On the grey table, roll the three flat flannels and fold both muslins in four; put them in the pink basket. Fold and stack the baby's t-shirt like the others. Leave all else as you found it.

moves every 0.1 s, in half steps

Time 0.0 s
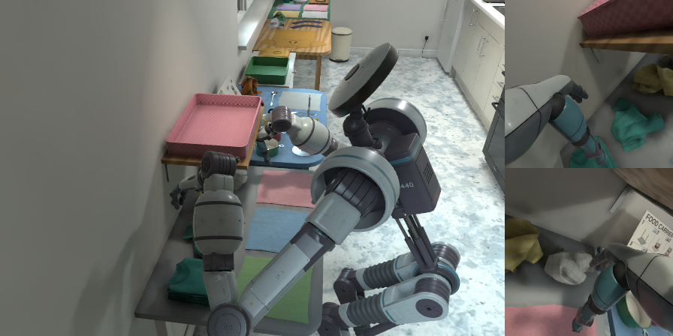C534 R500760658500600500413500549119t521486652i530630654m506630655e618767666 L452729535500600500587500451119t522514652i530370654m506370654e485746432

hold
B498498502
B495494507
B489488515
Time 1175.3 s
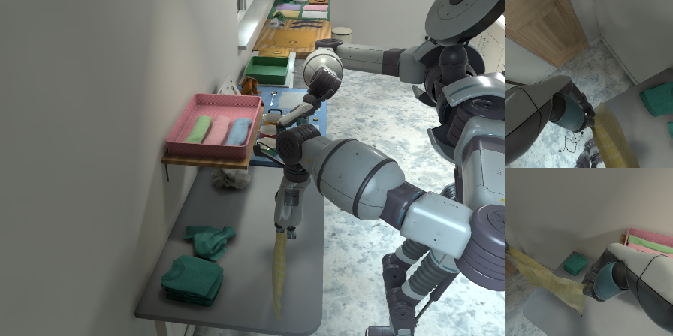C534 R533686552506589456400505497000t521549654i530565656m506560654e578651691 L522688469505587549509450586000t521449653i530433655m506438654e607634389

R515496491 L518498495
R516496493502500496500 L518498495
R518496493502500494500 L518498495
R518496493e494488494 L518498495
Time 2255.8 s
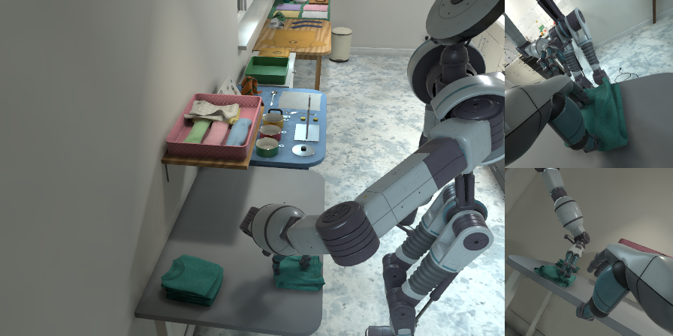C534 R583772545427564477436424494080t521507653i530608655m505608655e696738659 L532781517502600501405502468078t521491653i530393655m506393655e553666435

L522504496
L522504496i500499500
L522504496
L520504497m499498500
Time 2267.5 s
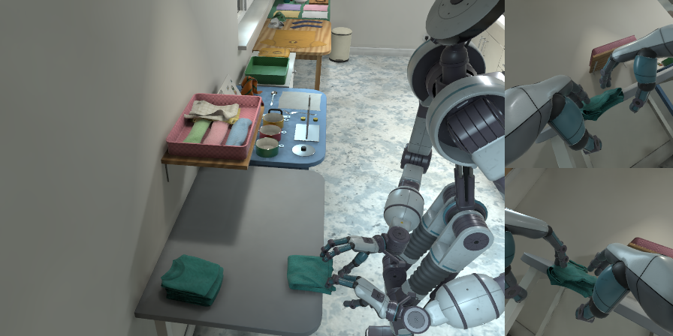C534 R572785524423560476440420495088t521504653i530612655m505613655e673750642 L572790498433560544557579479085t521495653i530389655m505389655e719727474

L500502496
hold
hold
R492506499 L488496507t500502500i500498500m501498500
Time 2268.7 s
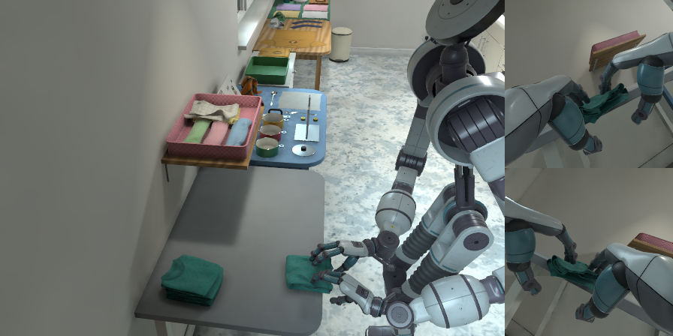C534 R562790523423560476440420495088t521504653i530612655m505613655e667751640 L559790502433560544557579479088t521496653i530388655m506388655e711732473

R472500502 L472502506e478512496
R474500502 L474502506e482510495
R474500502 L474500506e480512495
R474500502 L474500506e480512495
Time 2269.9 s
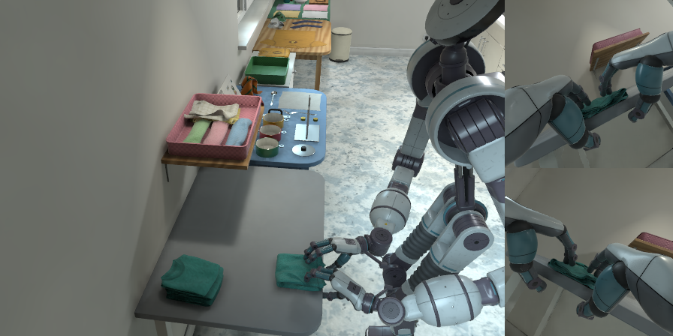C534 R557787524424560476440421495074t522511653i530606655m506605655e664751640 L554787503433560544557579479071t521487653i530396655m506395654e707734470

R512494499 L512494499t501487499i500509500m500503500e510492501
R512494497t500505500i500497500 L512496499t500500499i500501500e512492501
R512494497t500515499i500491499m500494499 L512494499t500495500i500504500m500504500e510494501
R512496499t500499500i500498500m500497500 L512496497t500487499i500510499m500508500e512494501
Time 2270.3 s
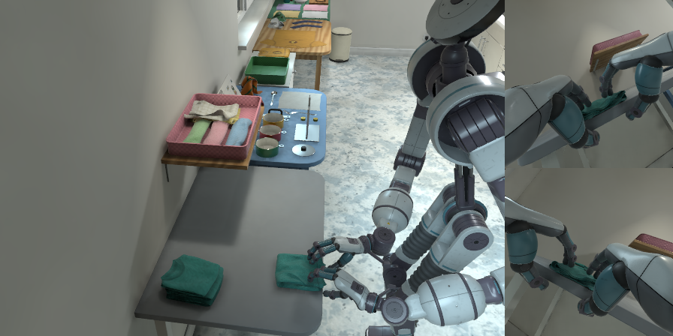C534 R559786523424560476439421495060t522518653i530598654m506600654e666751640 L557786502433560544557579479059t522480653i530402655m506399654e709733470

R510492499i500497500m500496500 L510492497t501475497i500517498m500510499e510494499
R508490499t500505500i500496500 L510490497t500505500i500499500m499500500e510492497
R510492499t500509499 L510492499t499513502i500494501m499500501e510492497
R508492499t500510499i500496499 L508492499t499507502i500498501m500499501e508494497
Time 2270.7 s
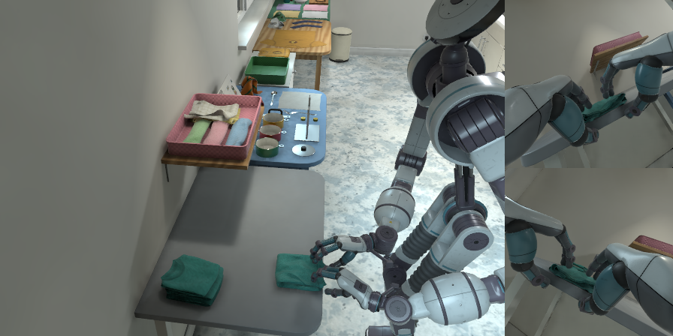C534 R561784523423560476440420495053t522522653i530595654m506597654e667751640 L558784502433560544557579479053t521478653i530406655m506403655e711731470

R508494499t500499500i500498500m500497500 L506494500t500501500i500501500m500504500e506496500
R506494500t500499500m500496500 L506494498e506496498
R504492502t500509499i500494499m500497499 L504492498i500499500e506494496
Rt500500501i500500501m500499500
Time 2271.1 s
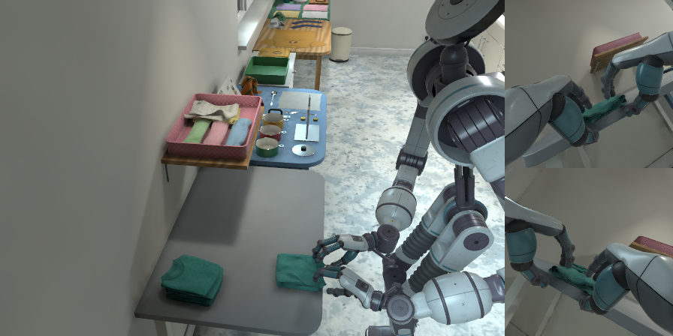C534 R562783523424560476440421495044t522527652i530590654m506594654e668751641 L559783502433560544557579479050t521477653i530407655m506407654e713730469

R500498500t500498500i500502500
hold
Rt500499500i500501500
Rt500498500i500502500m500501500 Lt500502500i500498500m500498500
R502502500t500497500i500503500m500502500 L500502500t500503500i500497500m500497500
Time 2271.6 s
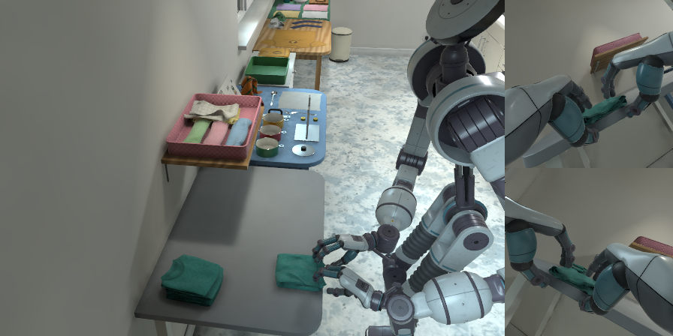C534 R562783523423560476440420495052t521522653i530594654m506594654e668751641 L559783502433560544557579479052t521478653i530406655m506405654e713730469

R502506500t500498500i500502500 L498504500t500502500i500498500m500499500
R500510498t500495500i500504500m500504500 L498508500t500504500i500496500m500496500
R498510498t500498500i500501500m500502500 L496508500t500502500i500498500m500499500
R496508500t500496500i500504500m500504500 L496508500t500504500i500496500m500496500
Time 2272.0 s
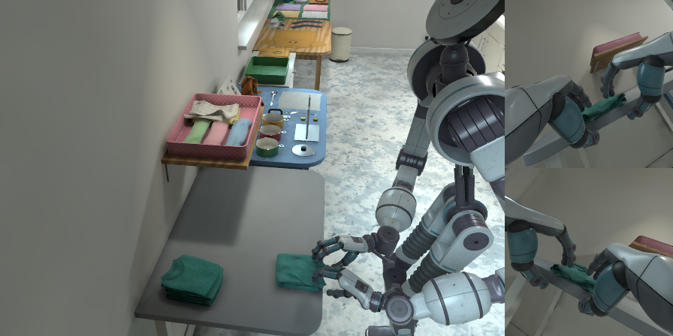C534 R562784523423560476440420495059t521518653i530598654m506598654e668751640 L559784502433560544557579479058t521481653i530403655m506402654e712731470

R496506500t500499500i500501500m500501500 L494506502t500501500i500499500m500499500
R494506500t500496500i500504500m500504500 L494508502t500504500i500496500m500496500
R494506498t500499500i500501500m500501500 L494506502t500501500i500499500m500499500
R492506501t500496500i500504500m500504500 L492506501t500504500i500496500m500496500
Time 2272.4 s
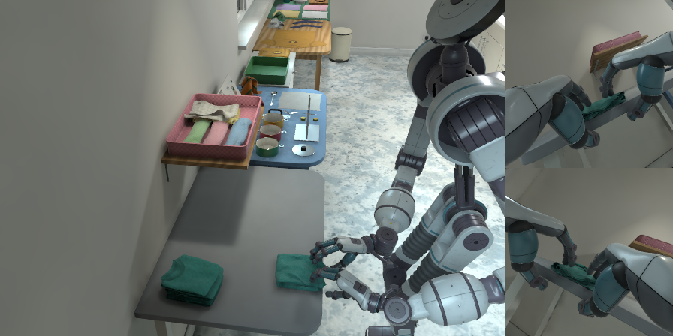C534 R561786523423560476440420495065t521516653i530601654m506601654e667751640 L558785502433560544557579479064t521484653i530400655m506399654e711732470

R492506501t500499500i500501500m500501500 L492506503t500501500i500499500m500499500
R488508501t500496500i500504500m500504500 L488508503t500504500i500496500m500496500
R486508501t500499500i500501500m500501500 L486508503t500501500i500499500m500499500
R484508501t500496500i500504500m500504500 L484508503t500504500i500496500m500496500
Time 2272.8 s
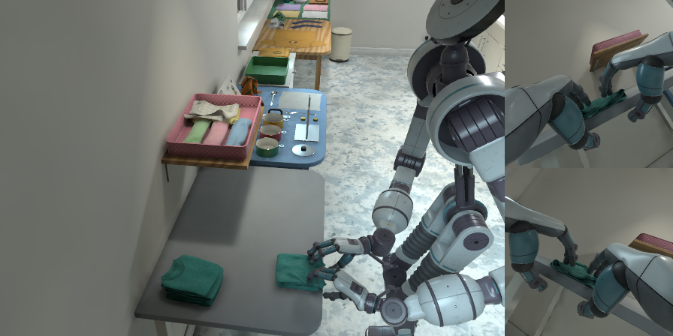C534 R558787523423560476440420495071t521513653i530604654m506604654e666751639 L555787503433560544557579479070t521487653i530396655m505396654e709733471

R486508501t500493500i500506500m500506500 L486510503t500507500i500494500m500494500
R490512501t500491500i500508500m500508500 L492514501t501509500i500492500m500492500
R494518500 L496516500
R498520500 L500518500t500503500e492506505
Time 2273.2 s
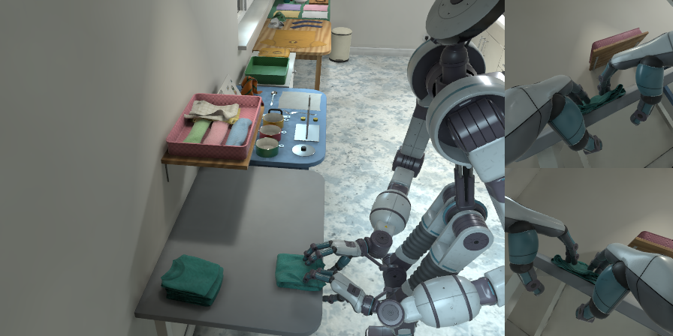C534 R556790523423560476440420495087t521504653i530612654m506612654e664751639 L554790503433560544557579479087t522496653i530388655m505388654e706735472

R500516500 L500516500t500501500e494504502
R500512502 L500512500e496502500
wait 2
Li499500500
R502500500 L500502500m501501500
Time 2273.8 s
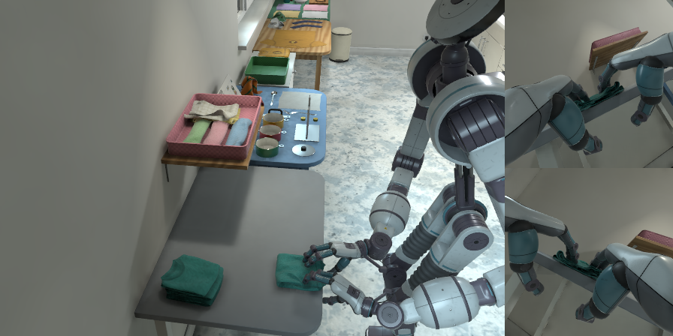C534 R557792523423560476440420495089t521504653i530612654m506613654e663751638 L554792503433560544557580479089t521496653i530387655m505387654e706736472

R508500497m500499500 L506502500i499501500
R514500497 L510502497
R516500497 L514500497i500501500
R516500499 L516500499m500502500
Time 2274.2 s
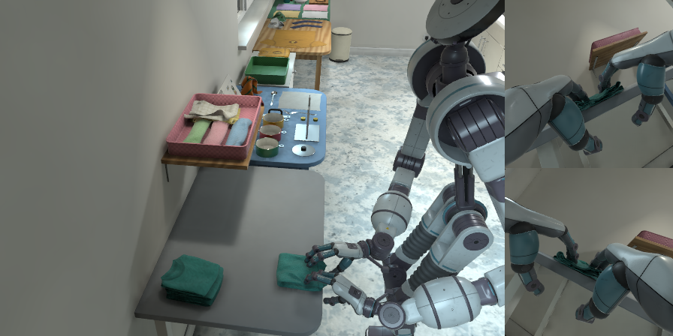C534 R559792523423560476440420495089t521503653i530612654m506613654e665751638 L555792503433560544557580479089t521496653i529387655m506386654e707735473

R516500497m500498500 L516500499m500503500
R518502497 L516502499i500501500
R518500497 L516500497
R518500497 L516500497
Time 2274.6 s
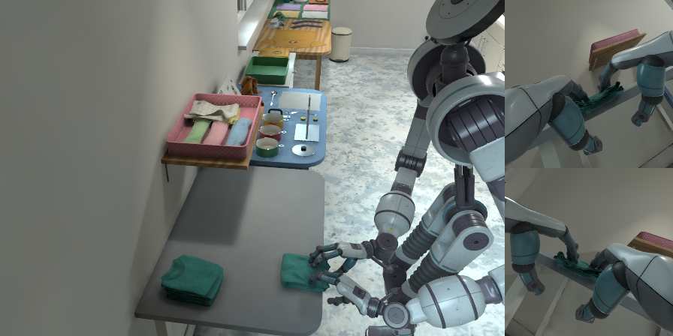C534 R562792523423560476440420495089t521503653i530612654m506613654e667751639 L559792502433560544557579479089t521496653i529388655m506387654e710734474

R516500497 L514500497m499503500
R516502497 L514502497i501501500
R510500499 Le506496496
hold
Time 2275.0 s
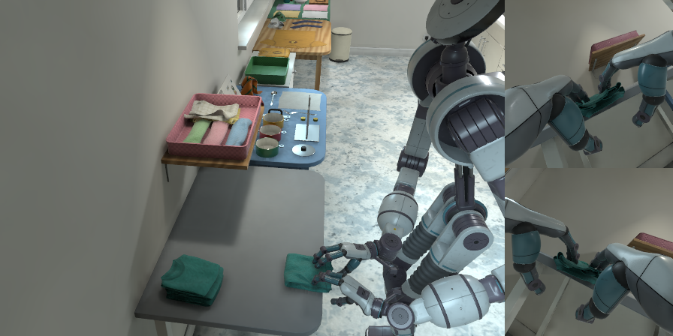C534 R565792522423560476440420495089t521503653i530612654m506613654e669751639 L561792502433560544557579479088t521496653i530388654m505387654e712733474

Li500501500
hold
hold
R498498500t500504500i500497500m500497500 L498498500t500497500i500503500m500504500
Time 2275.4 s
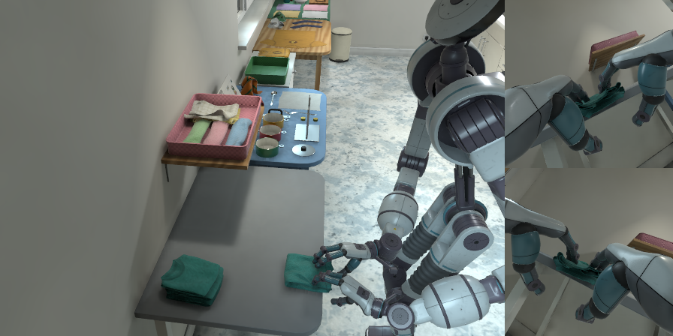C534 R565792522423560476440420495089t521503653i530612654m506612654e669751639 L561792502433560544557579479088t521496653i530388654m505387654e711733474

R496496500t501505500m500498500 L498496500t500495500m500502500
R494496502t501515501i499490501m500495500 L496496500t500485501i499510501m501505500
R494496502t500502500i500497500m500497500 L494494500t500498500i500503500m500503500
R492494503t500502500i500496500m500495500 L492494499t500498500i500505500m500505500
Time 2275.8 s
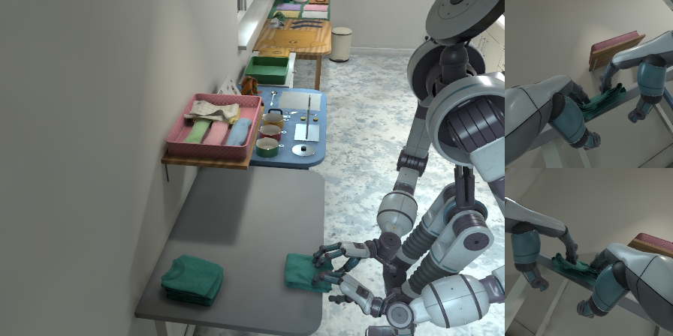C534 R564791522423560476440420495075t522512653i530606655m506609654e669751639 L560790502433560544557579479075t521488654i530394655m506391654e711733473

R492494503t500501500i500496500m500495500 L494494498t500499500i500504500m500505500
R492494503i500495500m500495500 L494494498t500497500i500505500m500505500
R494492502t500504500i500495500m500495500 L494492500t500497500i500505500m500505500
R492492501t500503500i500495500m500495500 L494492500t500497500i500505500m500505500
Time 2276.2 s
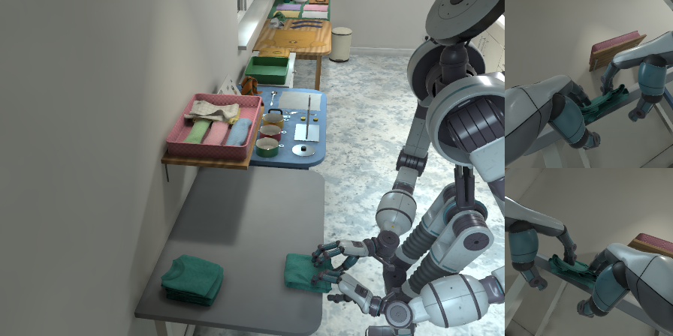C534 R563789523423560476440420495066t522515653i530600655m506602654e668751639 L559789502433560544557579479067t521486653i530399655m506397654e711733472

R492492501t500503500i500495500m500495500e490498505 L494492500t500497500i500505500m500505500
R494488500t500504500i500495500m500495500 L496490500t500497500i500505500m500505500
R498486502i500495500m500495500 L498486500t500497500i500505500m500505500
R500484502t500504500m500495500 L500484498t500496500i500504500m500505500
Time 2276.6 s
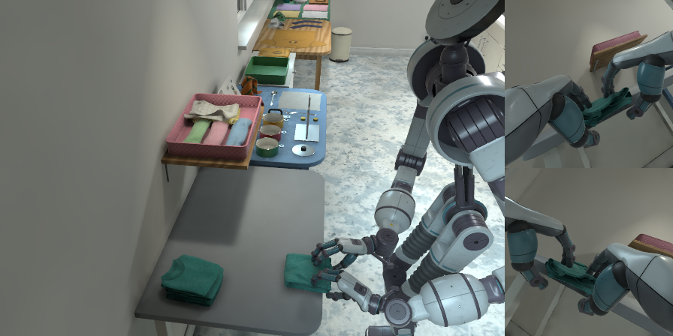C534 R562787523423560476440421495056t522519653i530594655m506596654e667751640 L559787502433560544557579479057t522482653i530406655m506403655e711732471

R502484500t500504500i500496500m500495500 L502482498t500496500i500504500m500505500e505492490
R504484500t500504500m500496500 L502484498t500496500i500503500m500505500e505492490
R504486500t500504500 L502486500t500496500m500504500e505494492
R502492500t500509499i500493499m500497499 L502492500t500496499i500504499m500501499e504496496
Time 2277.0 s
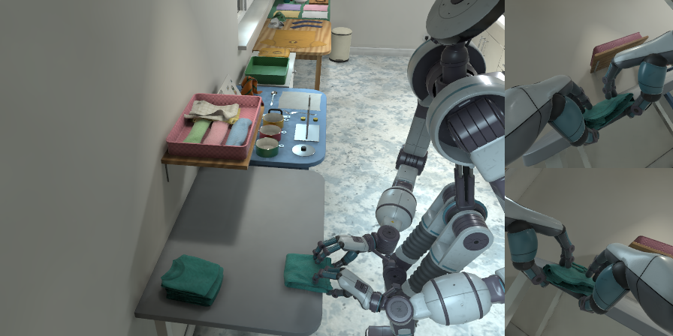C534 R562784523424560476439421495047t522524653i530591655m506591654e668750641 L559784501433560544557579479047t522477653i530409655m506409654e712731469

Rt501519496i500486497m500493498 Lt501484497i500512498m500505499e504498500
Rt499500500i500502500m500500501 L500498500t500499500i500499500m500501500
Ri500507501m500502501 Lm500500501
Rt499491502 Lm500498501
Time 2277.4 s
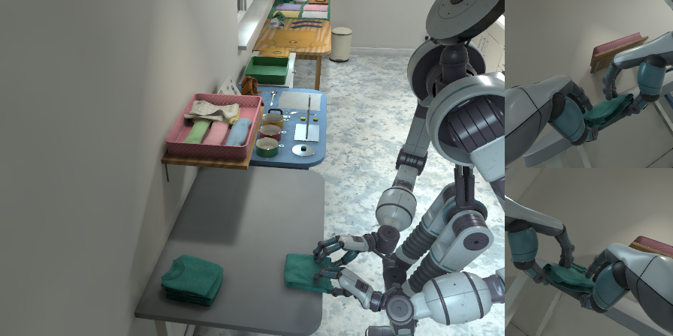C534 R562783523423560476440420495042t521527653i530589654m506590655e668751641 L559783501433560544557579479043t522474653i530410654m506410654e712731469

hold
Rm500501500
Rt500503500i500499500m500499500 Lt500498500i500501500m500502500
R502498502 L502498500i499500500m500501500
R504498502t501509498i500496499m500497499 L504498498t500492499i500504499m500502499
R504498502t500503500i500498500m500498500 L504498498t500499500i500501500m500501500
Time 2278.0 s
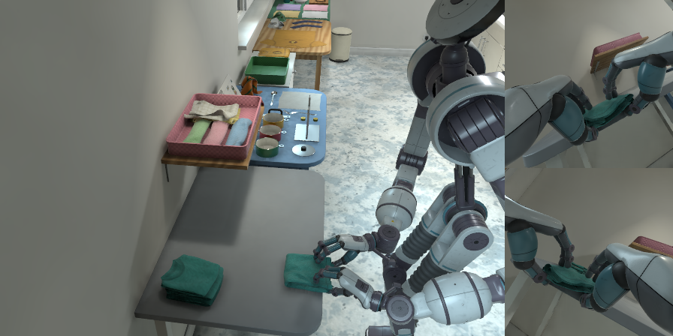C534 R563783523423560476440421495038t521530653i530589654m506589654e668750641 L559783501433560544557579479040t522472653i529410654m506411654e713730469

R504498500t500502500i500497500m500496500 L504500498t500497500i500503500m500505500
R504500500t500501501i500497501m500496501 Lt500497500i500503500
R504500500t500503500i500496500m500496500 L504500500i500504500m500505500
R504500500t500504500i500495500m500495500 Lt500497500i500504500m500505500
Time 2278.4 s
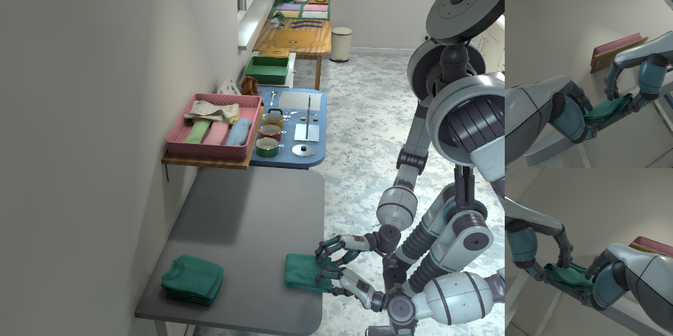C534 R563783523423560476440420495031t522533653i530585655m506584655e669750641 L560783501433560544557579479032t522468653i530414654m506416654e713730469

Rt500506499i500496499m500498499 L504500498t500497500m500505500
R504500500t501517495i500489497m500494498 Lt500497500i500504500m500504500
Rt503527491i500483495m500491497 L504500498t500497500m500504500
R504500500t503525491i500484495m500491497 Lt500497500i500504500m500503500
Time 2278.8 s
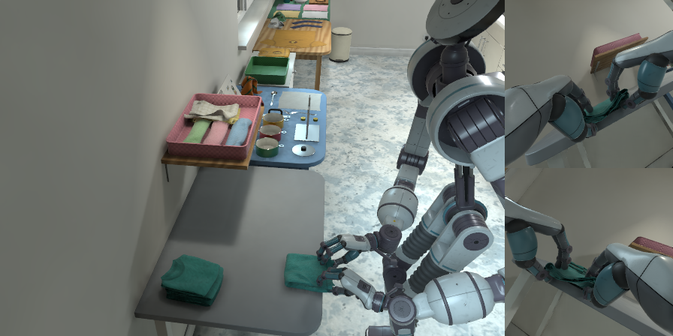C534 R564783523423560476440420495006t523549649i530574652m506577653e669750641 L561783501433560544557579479024t522465653i530419654m506422655e714730470

Ri500488496m500493498 L504498500t500497500i500504500m500504500
R504500502t502517494i499487496 Lt499496500
R504500502t502517493i499486495m500493498 L504500498i500504500m500504500
R504500500t502518493i499485495m500492498 Lt500496500i500504500m500505500
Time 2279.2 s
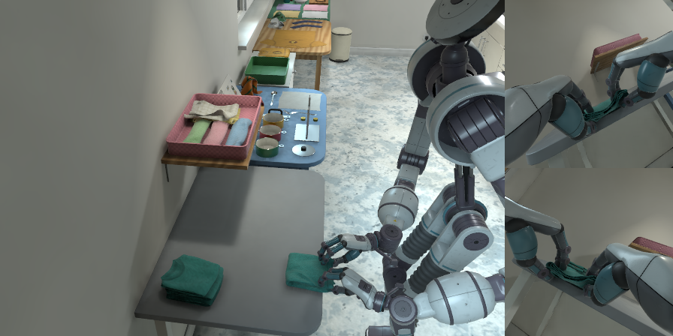C534 R565783524423560476440420495003t523551650i530574653m506575653e670750642 L561783501433560544557579479015t521461653i530423654m506426655e714729470

R504500500t502519493i500484495 L504500500t500496500i500504500m500505500
Rt502519492m501492497 L502498500t500496500i500504500m500505500
Rt502520492i499483494m501491497 Lt500496500i500504500m500506499
Ri499482494 Lt500496500i500504500m500506499
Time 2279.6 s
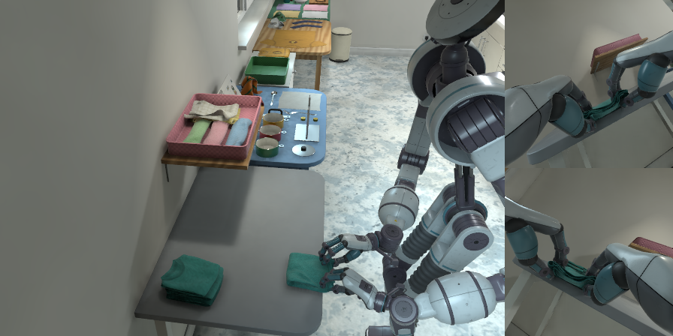C534 R565783524423560476440420495003t523551650i530574653m506574653e670750642 L562782500433560544557579479006t522456653i530428654m506432655e715729470

Rt502521492 Lt500495500i500504500m500506499
Rt502522491i500482493m500491496 Lt500495500i500505500m500506500
Rt502523490i499482493m500490496 Lt500493500i500506500m500502499
Ri499481493 Lt500498499i500507499
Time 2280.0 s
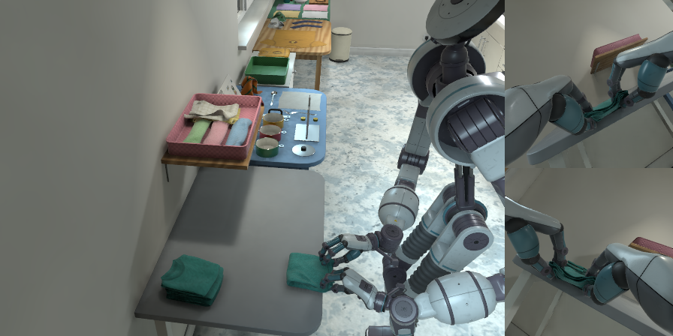C534 R565783524423560476440420495002t523550651i530573654m506573654e670750642 L562782500433560544557579479003t521456655i530432656m506434656e715729470

Li500508498
Lt501483495i500510496m500508497
Rt502524490 Lt503470490i499515493m501511495
Lt504461485i499521490m501514494
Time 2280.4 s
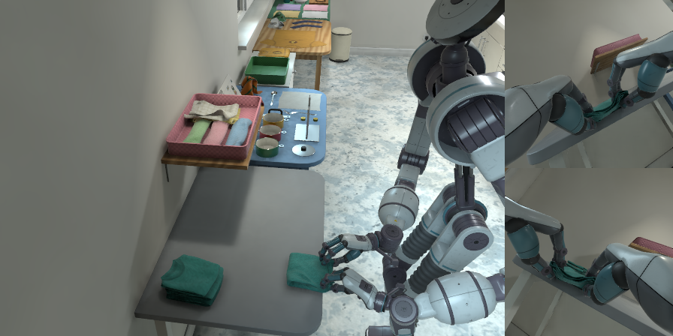C534 R565783524423560476440420495002t523550651i530573654m505572654e670750642 L562782500433560544557579479000t522455654i530433655m505434655e715729470

Rm501490496 L500502500
Ri500480492 Lt505464485i501524490
Lm502513493
hold
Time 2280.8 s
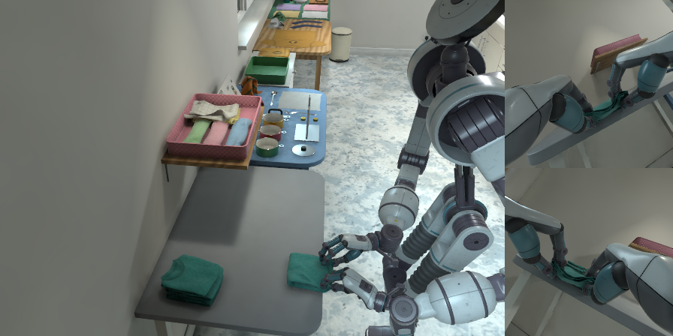C534 R565783524423560476440420495002t523550651i531572654m506572654e670750642 L562782500433560544557580479000t522453654i532433656m505435656e715729470

Rt502525489 L500502500500500500500
hold
hold
hold
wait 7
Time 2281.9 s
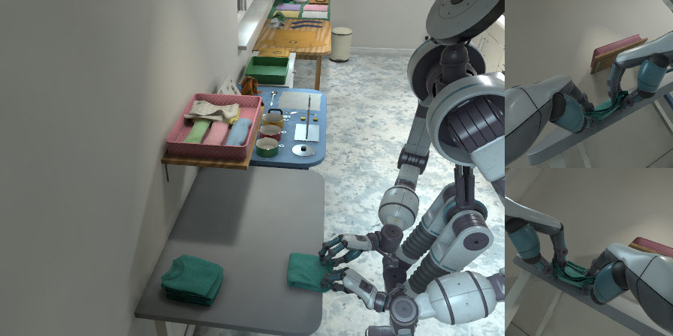C534 R565783524423560476440420495002t523550651i531572654m506572654e670750642 L562782500433559544557580479000t523453654i534433656m506435655e715729470

Le502506522
Le503512544
Le500516556
Le498516558
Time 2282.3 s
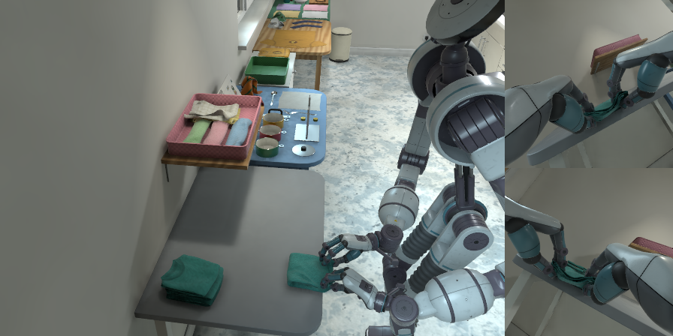C534 R565783524423560476440420495002t523550651i531572654m506572654e670750642 L562782500433559544556580479000t523453654i534433656m506435655e715731477

Le496516558
R498490500500498496500 L498494500500500496500e501508540
R494478500499498492500 L496480500497500492500e506496500
R492468501501498490500 L492468501497502488500e510486465
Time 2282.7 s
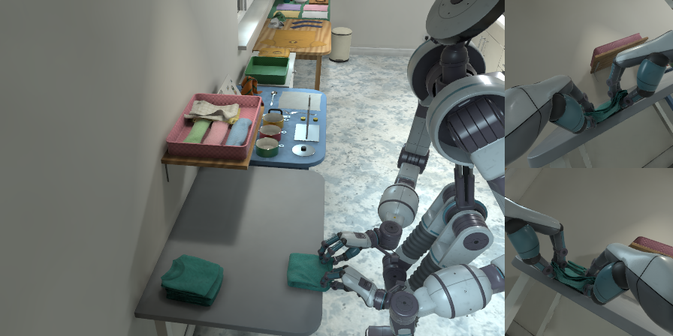C534 R565780524426562475437423495002t523550651i531572654m506572654e670750642 L561780500435562543559578478000t524453654i534433656m506437655e715733484

R492468501501500488500 L492468501497502488500e508482445
R490464501499500488500 L492466501497502488500
R490466501499498488500 L492468501497500488500
R486464501501498488500 L486464501495500488500
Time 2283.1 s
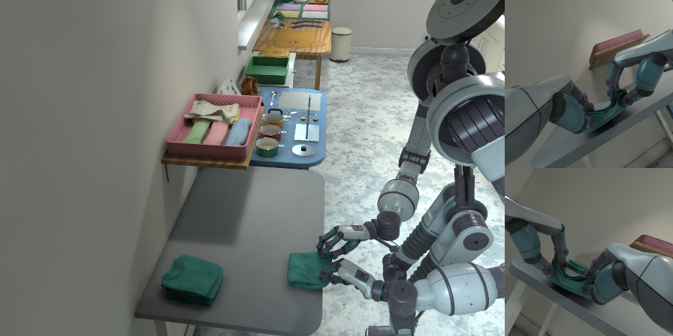C534 R563773524431568475431428494002t523550651i531572654m506572654e672750643 L560773501441568543566572476000t524453654i534433656m506437654e716729471

R484464503501500488500 L484464501495502488500
R482464501499500486500 L484462501495502486500
R482462501499500486500e476502500 L482462499495502486500e461454366
R480460501501500486500 L480460499495502486500e454456381
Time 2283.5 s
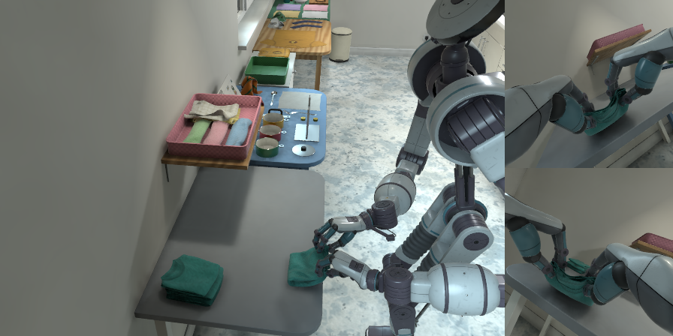C534 R560766524438575475424435494002t523550651i531572654m506572654e669750642 L557766501449576541572564472000t523453654i534433656m506438654e711720446

R480462501501498484500 L478460504497502488500e459476427
R478462502501498484500 L478460506497502488500e473504480
R478464502501500486500 L478462504497502486500e481528519
R478464502501500486500 L476466500495502484500
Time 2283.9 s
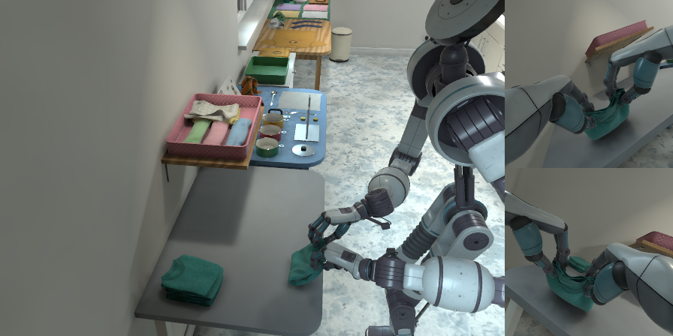C534 R556759524447581475418444493002t523550651i531572654m506572654e662751641 L553759501457581540577556470000t523453654i534433656m506438654e704720439

R474464500501502486500 L472464498495502484500
R470464498501502488500 L470466498495502482500
R470468498501502488500 L468468498495502482500
R470468500501502488500 L466468498493500484500i495522490
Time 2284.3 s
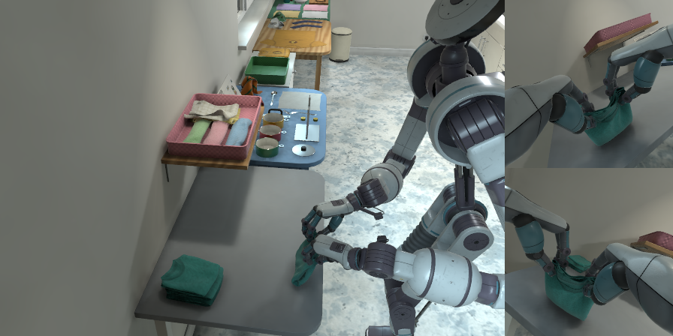C534 R550752524454585476413451493002t523549651i531572654m506572654e654751638 L547752501467587537582546466000t523453654i534433656m506438654e696728443

R470468498501502488500e452498479 L468468500493500484500
R468470498501504488500e448498478 L468470498495502482500
R468472496501504488500 L466470496495502482500
R468478494501504490500 L466476494495502486500
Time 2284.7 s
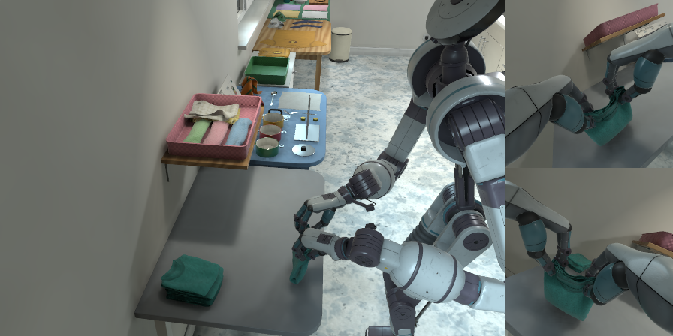C534 R544747524461589477409459495002t523549651i531572654m506572654e644751633 L541746500478591534587534464000t522453654i532433656m506438654e682732441

R466478494502504494500 L466476494495504490500
R468480494502504496500 L466482494497504492500e436504478
R469482492502504498500 L463482493497504492500e436502480
R469484492502504498500 L463484493497504492500
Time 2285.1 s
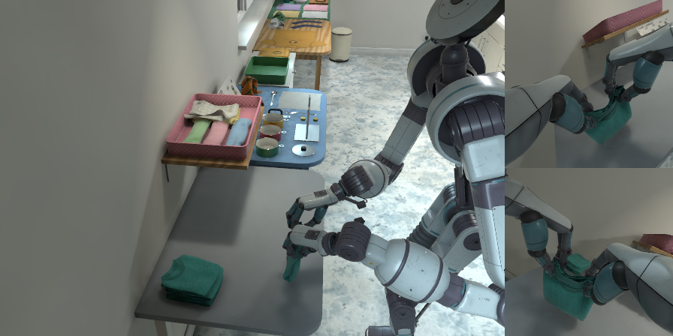C534 R537743522462590479408461497002t523549651i531571654m506572654e637751627 L534743499484593532588528461000t522453654i532433656m506438654e669733436

R467486490502504498500 L463482491495504492500
R467488490502504496500 L465488490497502492500
R467484490502504498500 L465486490497504492500
R469484490502504498500e464494472 L465486492497504492500
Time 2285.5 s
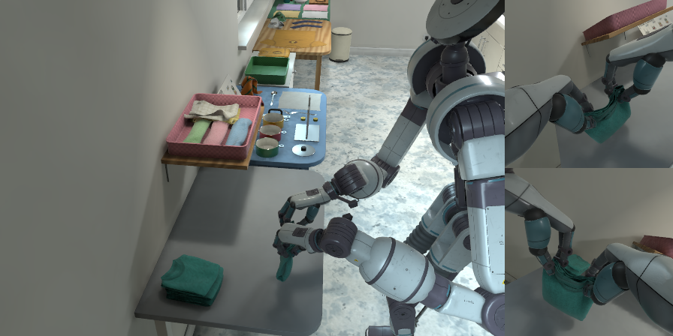C534 R531740520464591482407463500002t523549651i531571654m506571654e631750621 L527740497490595530588522458000t522453654i532433656m506438654e657732432

R469486492502504498500e464494474 L463484493497504492500
R467484492502504496500e464492472 L463486493497504492500
R467486490502504496500e468492470 L463484491497504492500
R467484490502504498500e468490472 L463484491497504492500
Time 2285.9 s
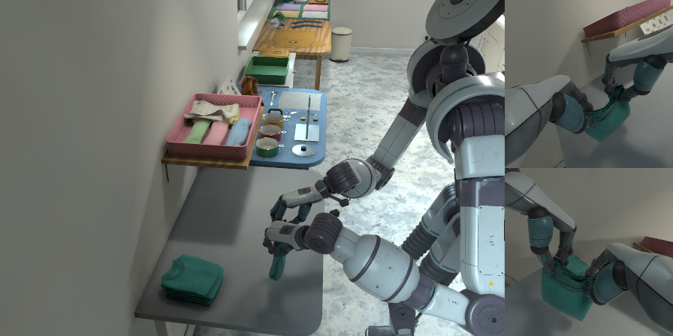C534 R524737519465592484406465502002t523549651i531571654m506571654e624749616 L520737496497596529588517455000t523453654i532433656m506438654e644729428

R469488490502504498500e472490472 L465486490497502492500
R478490496502504498500e479492481 L476490494498502494500
hold
hold
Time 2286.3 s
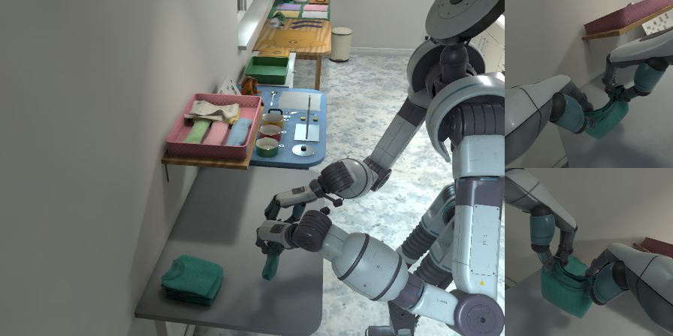C534 R520736518466593485406466503001t523549651i532571654m506571654e620747612 L516736494500596528588513454000t523453654i532433656m506438654e636727426

hold
R502498500
hold
hold
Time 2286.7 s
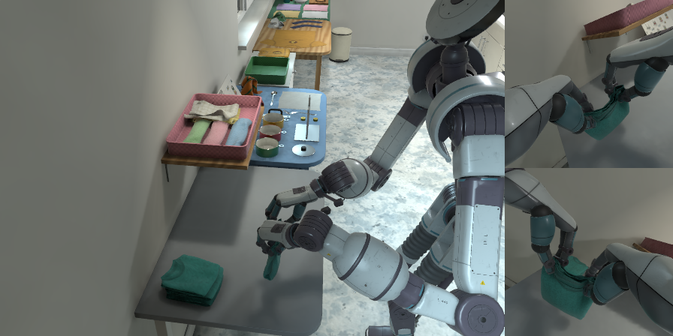C534 R521736518466593485406466504001t523549651i532571654m506571654e620748612 L516735494500596528588513454000t523453654i532433656m506438654e636727426

L498502500
hold
hold
hold
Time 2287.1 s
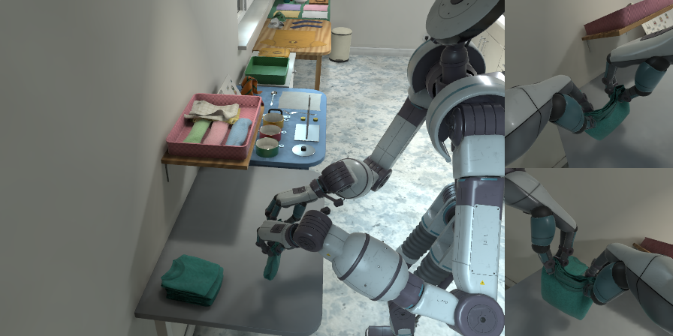C534 R521736518466593485406466504001t523549651i532571654m506571654e620748612 L516736495500596528588513454000t523453654i532433656m506438654e636727426

hold
hold
hold
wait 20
R498500500 L496500498
